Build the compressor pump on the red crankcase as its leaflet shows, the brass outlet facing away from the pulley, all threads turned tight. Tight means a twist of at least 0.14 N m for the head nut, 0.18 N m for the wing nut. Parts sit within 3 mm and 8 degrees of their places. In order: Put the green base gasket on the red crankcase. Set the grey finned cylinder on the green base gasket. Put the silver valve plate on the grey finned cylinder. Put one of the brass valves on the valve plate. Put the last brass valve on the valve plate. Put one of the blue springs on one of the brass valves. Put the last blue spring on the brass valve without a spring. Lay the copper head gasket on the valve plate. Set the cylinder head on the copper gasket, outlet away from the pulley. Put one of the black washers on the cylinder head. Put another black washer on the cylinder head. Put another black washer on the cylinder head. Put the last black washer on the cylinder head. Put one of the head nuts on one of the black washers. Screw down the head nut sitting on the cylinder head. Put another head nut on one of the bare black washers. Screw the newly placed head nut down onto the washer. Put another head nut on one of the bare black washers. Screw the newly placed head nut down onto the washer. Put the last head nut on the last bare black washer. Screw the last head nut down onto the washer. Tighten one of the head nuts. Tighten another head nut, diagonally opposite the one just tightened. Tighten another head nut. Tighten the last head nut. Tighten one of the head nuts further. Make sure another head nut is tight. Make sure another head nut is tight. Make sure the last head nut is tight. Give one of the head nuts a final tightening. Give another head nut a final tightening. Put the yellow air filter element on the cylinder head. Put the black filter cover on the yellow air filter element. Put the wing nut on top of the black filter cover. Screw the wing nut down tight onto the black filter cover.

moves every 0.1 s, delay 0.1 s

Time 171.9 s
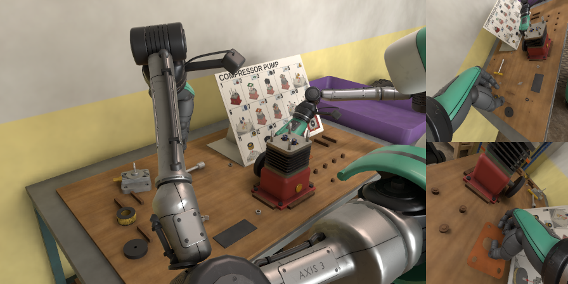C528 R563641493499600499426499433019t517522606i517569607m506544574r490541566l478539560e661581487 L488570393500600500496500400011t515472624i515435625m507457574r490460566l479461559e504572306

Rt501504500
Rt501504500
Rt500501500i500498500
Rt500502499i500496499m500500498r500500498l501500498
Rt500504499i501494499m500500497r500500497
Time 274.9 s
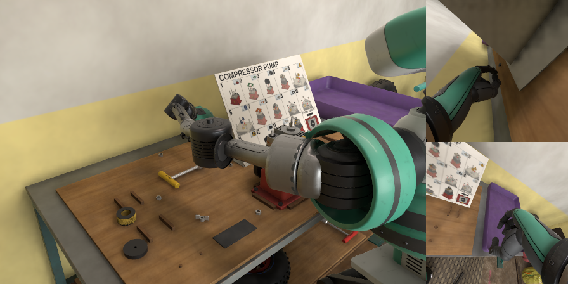C528 R650570512500600499467501594012t517528607i518566608m506543574r490541566l479538559e723571454 L496635534493589545422523442000t533422595i528390621m505460564r490463559l478463554e504585422

L526499517
L522501514
L517501509
L510500504
hold
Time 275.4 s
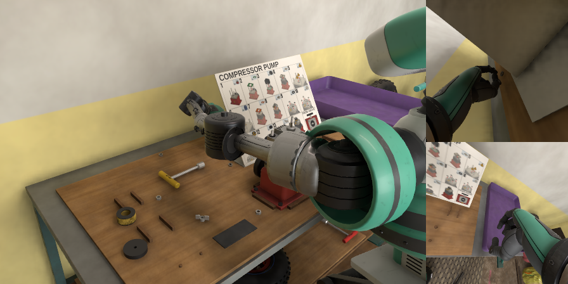C528 R650570512500600499467501594012t517528607i518566608m506543574r490541566l479538559e723571454 L505635541493589545422523442000t533422595i528390621m505460564r490463559l478463554e511584428

hold
hold
hold
L503500497
hold
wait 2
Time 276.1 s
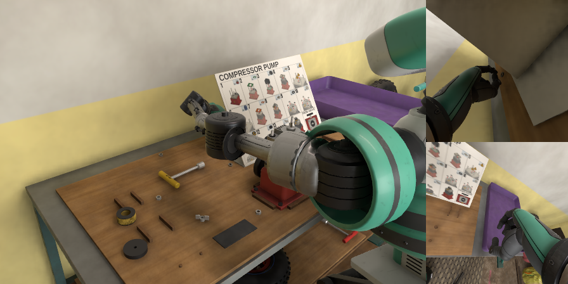C528 R650570512500600499467501594012t517528607i518566608m506543574r490541566l479538559e723571454 L505635541493589545422523442000t533422595i528390621m505460564r490463559l478463554e511584428

hold
hold
L502499497
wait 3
L502501497
L502503497
L502504497
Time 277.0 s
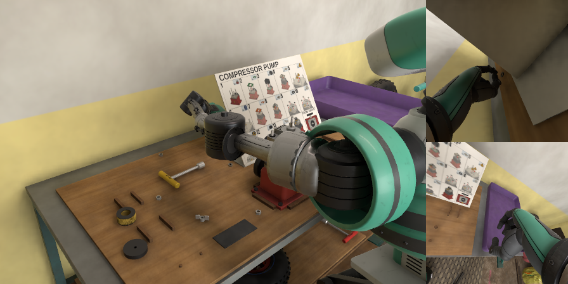C528 R650570512500600499467501594012t517528607i518566608m506543574r490541566l479538559e723571454 L505635541493589545422523442000t533422595i528390621m505460564r490463559l478463554e510585428

L502504497
L502504497
L502504497
L502504497
L503503498
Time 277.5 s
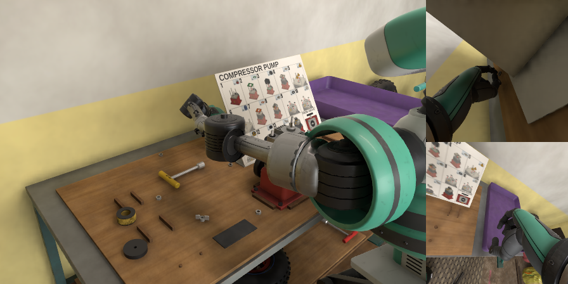C528 R650570512500600499467501594012t517528607i518566608m506543574r490541566l479538559e723571454 L504638541493589545422523442000t533422595i528390621m505460564r490463559l478463554e511586428

L502503498
L503503498
L503503497
L503503497
L502503497
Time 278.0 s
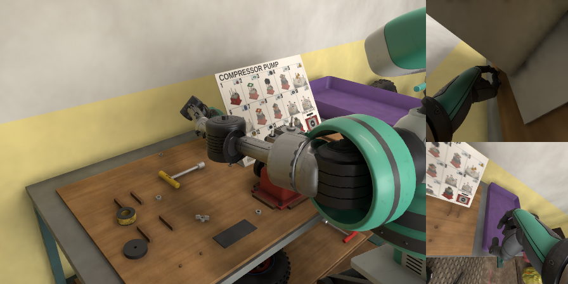C528 R650570512500600499467501594012t517528607i518566608m506543574r490541566l479538559e723571454 L505639541493589545422523442000t533422595i528390621m505460564r490463559l478463554e511587428

L502503497
Li501501501
L502500498
Li502503501
hold
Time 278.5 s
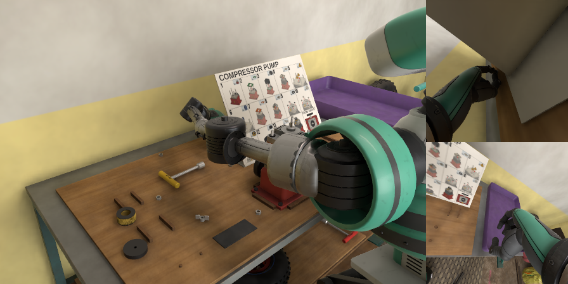C528 R650570512500600499467500594012t517528607i518566608m506543574r490541566l479538559e723571454 L504640541493589545422523442000t533422595i528388621m505460564r490463559l478463554e511587428

Li501503501
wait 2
Li501503501
L501500496
L499500495i501504501
L496501493
L494501491
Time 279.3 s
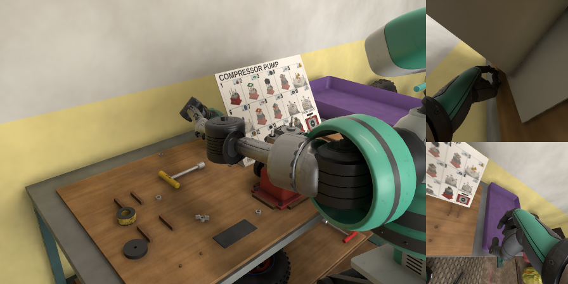C528 R650570512499600499467501594012t517528607i518566608m506543574r490541566l479538559e723571454 L504640540493589545422523442000t533422595i529390621m505460564r490463559l478463554e510587427

L492501490
L492501490i501504502
L493501491
L495501492i501505502
hold
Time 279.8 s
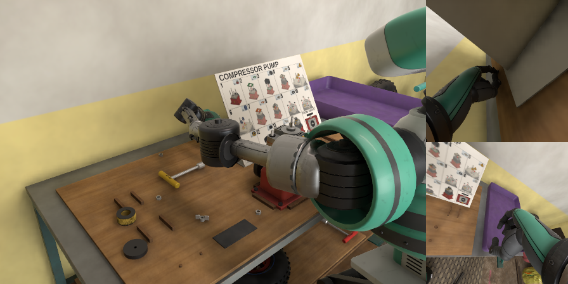C528 R650570512499600499467500594012t517528607i518566608m506543574r490541566l479538559e723571454 L500640537493589545422524442000t533422595i529389621m505460564r490463559l478463554e507587424

L500501496i500505502
Li500505502
hold
hold
L501501497
L498501495i500504501
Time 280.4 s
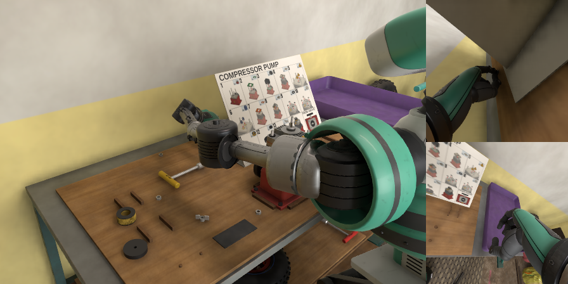C528 R650570512499600499467500594012t517528607i518566608m506543574r490541566l479538559e723571454 L499640536493589545422524442000t533422595i529390622m505460564r490463559l478463554e506587423

L494501492
L490501489i500504501
L487501486
L484501484
L483501482
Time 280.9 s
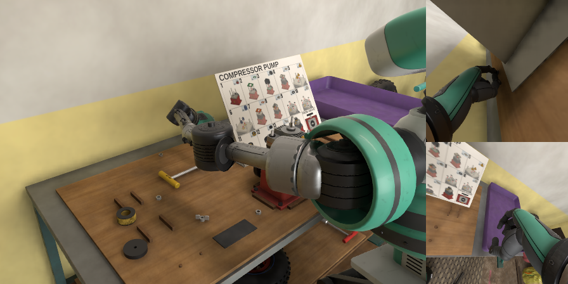C528 R650570512499600499467500594012t517528607i518566608m506543574r490541566l479538559e723571454 L493640531493589545422524442000t533422595i529390621m505460564r490463559l478463554e503587420

L482501481
L481501480
L480501480
L480501481
L481501481
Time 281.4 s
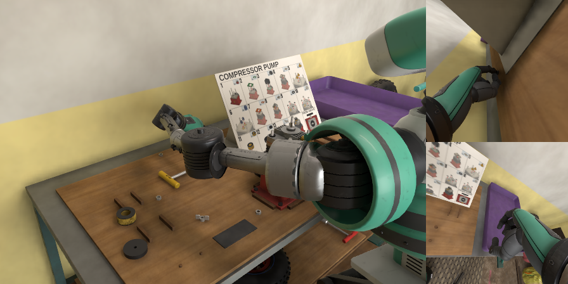C528 R650570512499600499467500594012t517528607i518566608m506543574r490541566l479538559e723571454 L483640523493589545422523442000t533422595i529391621m505460564r490463559l478463554e498588413

L481501481
L482501481
L482501481
L483501482i500503501
L484501484
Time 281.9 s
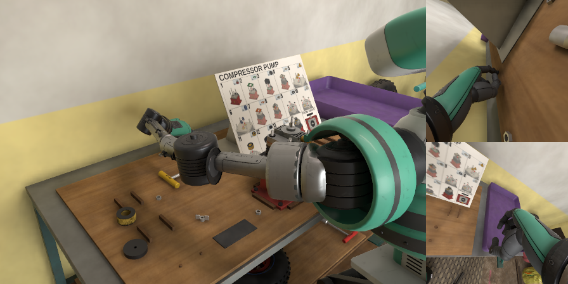C528 R650570512499600499467500594012t517528607i518566608m506543574r490541566l479538559e723571454 L473640514493589545422523442000t533422595i529390621m505460564r490463559l478463554e495589408

L488501486
L491501488
L493501490
L496501493
Li501503501
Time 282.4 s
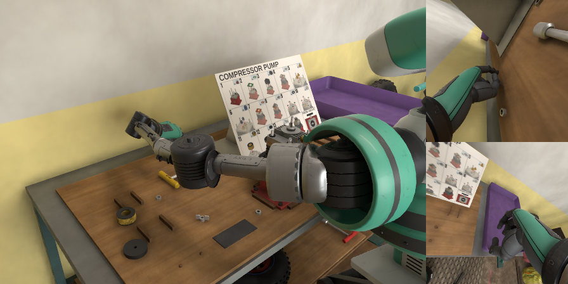C528 R650570512499600499467500594012t517528607i518566608m506543574r490541566l479538559e723571454 L467640510493589545422523442000t533422595i528390621m505460564r490463559l478463554e494589406

L502501497
hold
hold
hold
L503494498i501504502
L503488499499499500500
